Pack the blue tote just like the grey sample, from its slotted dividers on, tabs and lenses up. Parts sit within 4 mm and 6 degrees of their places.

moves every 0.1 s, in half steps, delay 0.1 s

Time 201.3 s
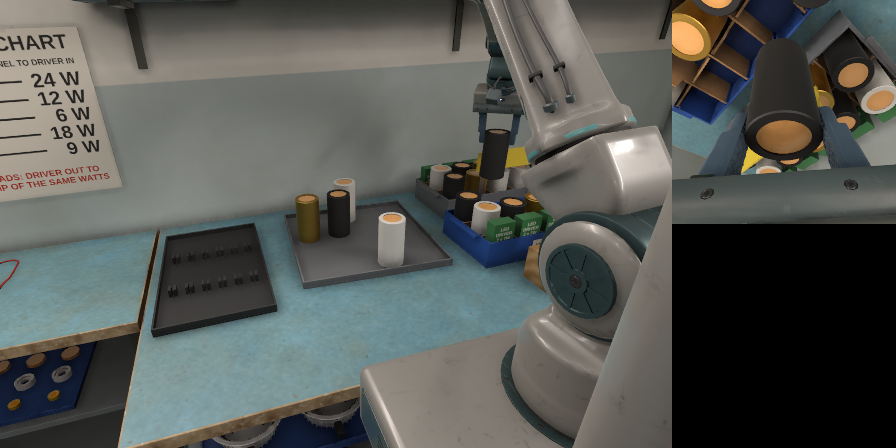C528 R594566479513595528410500544055e547483389

R603520522500488500500
R596520526500490500500
R572516523502492499500
R547510514502494499500
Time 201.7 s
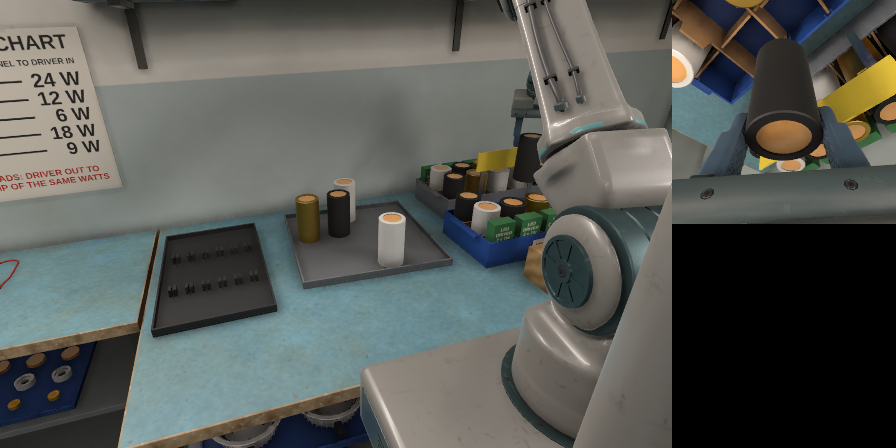C528 R616570484511595528407500536055e562489397

R521502506
hold
hold
hold
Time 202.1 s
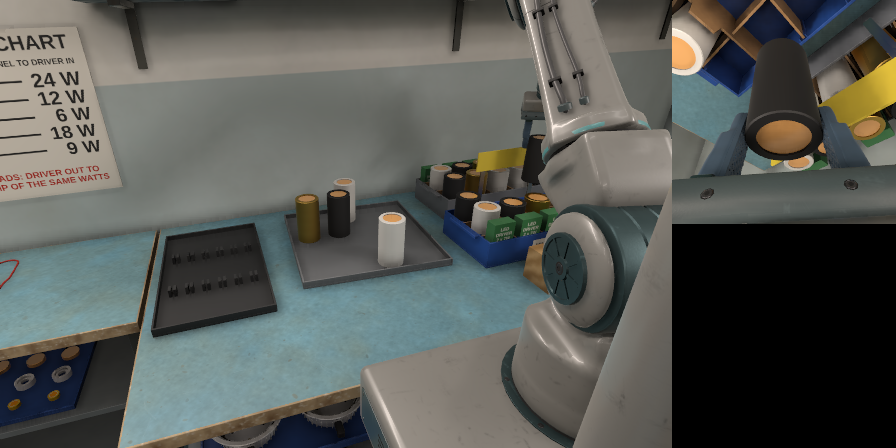C528 R620571486511595529406500534055e567491399

R500498500
hold
R511498501
R532498502e516516512
R559500506
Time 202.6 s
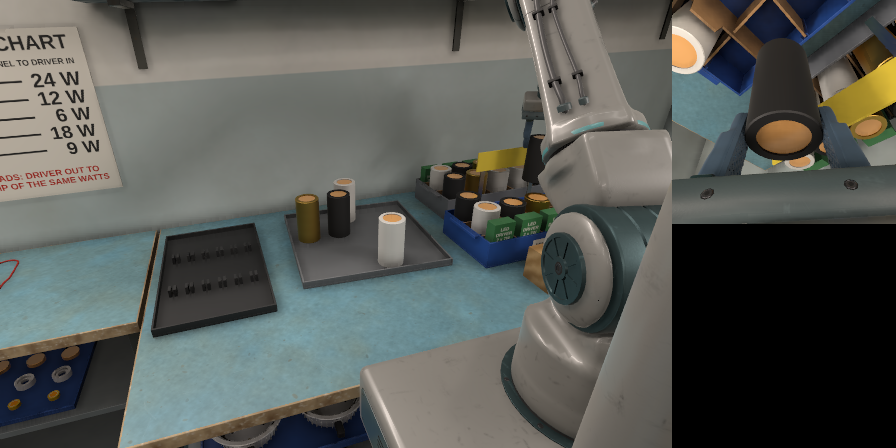C528 R621571486511595529406500534055e568492399

R581500510
R581498510
R561498508
R533506504
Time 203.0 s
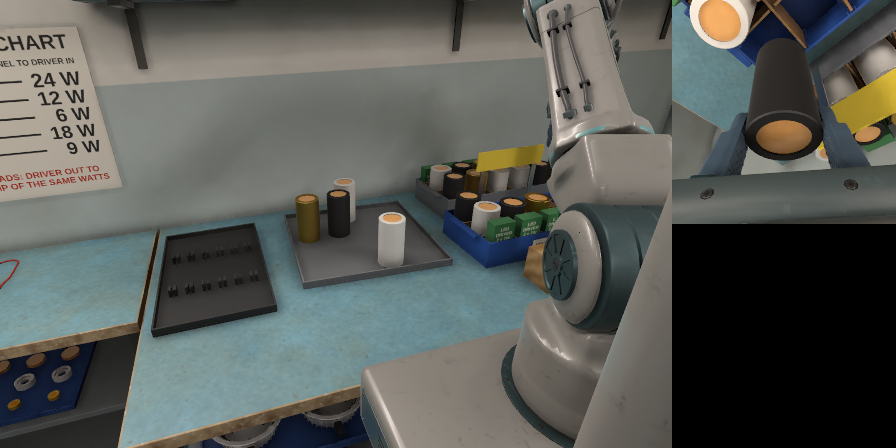C528 R638572488511595529406500534055e578498403

R511518503
R502530499
R499542498
R499554498
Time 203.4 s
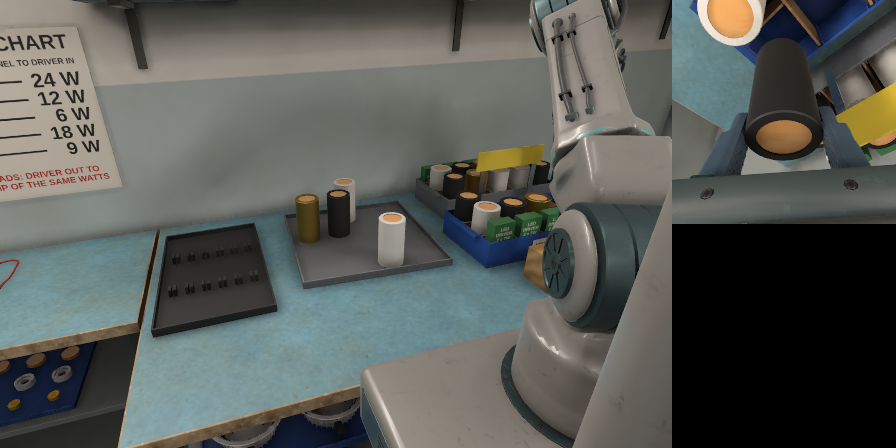C528 R640577489511595529406500534055e581502404

R500564500
R499566498
R499562496
R499550498
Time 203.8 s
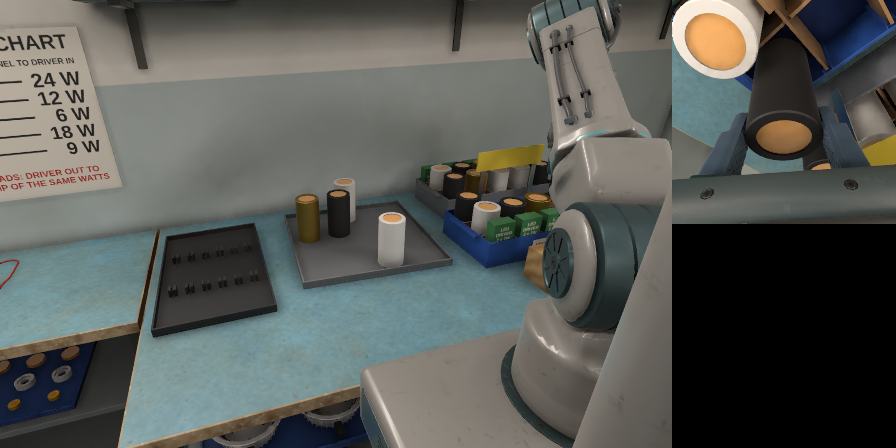C528 R640592489511595529406500534055e582507407

R497538499
R500528500
R500518500
R499512498
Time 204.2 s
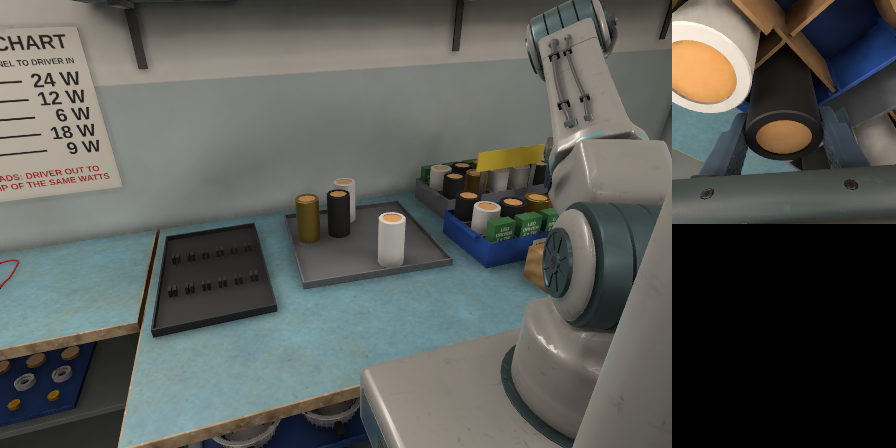C528 R640599489511595529406500534055e583510409

hold
hold
R500508500498500501510
R500508500498500501507
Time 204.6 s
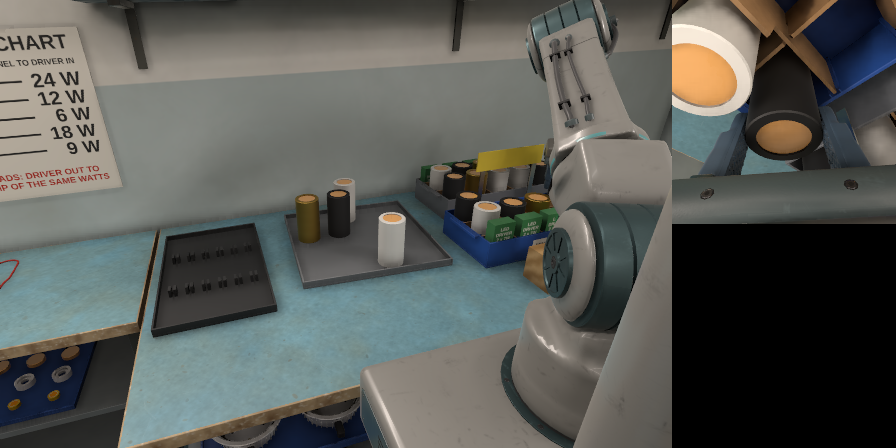C528 R640599489511595530406500534055e583510409

hold
hold
R499494498
R500476500e491490497
